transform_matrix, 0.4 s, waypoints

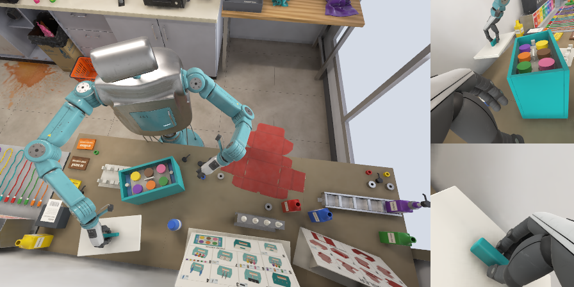R 655 -267 196, 1 0 -100, 100 -8 1, 11, tips 15 33 124, 22 59 126, 4 59 126. L 421 219 263, -27 -25 -93, -61 79 -4, 50, tips 15 -14 124, 21 -79 125, 4 -80 125. Base. Camera 690 238 1205, -38 5 -93, 16 99 -1
right matrix: 0.075 0.997 0.006 0.655 0.997 -0.075 -0.002 -0.267 -0.001 0.006 -1.000 0.196; gripper: 0.011; thumb: 0.015 0.033 0.124; index: 0.022 0.059 0.126; middle: 0.004 0.059 0.126
left matrix: -0.746 -0.607 -0.274 0.421 -0.553 0.794 -0.252 0.219 0.370 -0.036 -0.928 0.263; gripper: 0.050; thumb: 0.015 -0.014 0.124; index: 0.021 -0.079 0.125; middle: 0.004 -0.080 0.125
base: 0.000 0.000 0.000

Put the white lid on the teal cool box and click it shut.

right matrix: 0.036 0.999 0.007 0.604 0.999 -0.036 -0.002 -0.234 -0.002 0.008 -1.000 0.264; gripper: 0.000; thumb: 0.016 0.047 0.120; index: 0.021 0.049 0.122; middle: 0.004 0.053 0.123
left matrix: -0.745 -0.607 -0.276 0.421 -0.554 0.794 -0.249 0.221 0.370 -0.033 -0.928 0.262; gripper: 0.051
